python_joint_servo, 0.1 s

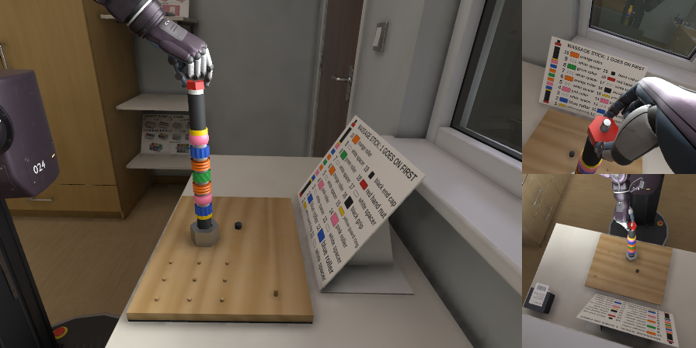R joints 152 36 -115 120 99 -64 109, 434 -36 388, 13 40 -91, 94 -33 -1, 16, tips 7 20 104, 13 58 106, 6 37 53, -9 35 48, -18 35 43. Torso joints 536. Base. Camera 450 -653 472, 17 90 -41, 98 -17 2
arm.servo_j([2.658, 0.626, -2.014, 2.091, 1.724, -1.114, 1.905])
arm.gripper.move(0.016)
arm.move_thumb(0.007, 0.020, 0.104)
arm.move_index(0.013, 0.058, 0.106)
arm.move_middle(0.006, 0.037, 0.053)
arm.move_ring(-0.009, 0.035, 0.048)
arm.move_little(-0.018, 0.035, 0.043)
torso.move(0.536)
base.move(0.000, 0.000, 0.000)

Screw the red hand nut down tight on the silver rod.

arm.servo_j([2.660, 0.621, -2.017, 2.093, 1.720, -1.117, 1.919])
arm.move_thumb(0.007, 0.018, 0.104)
arm.move_index(0.014, 0.060, 0.106)
arm.move_ring(-0.009, 0.034, 0.049)
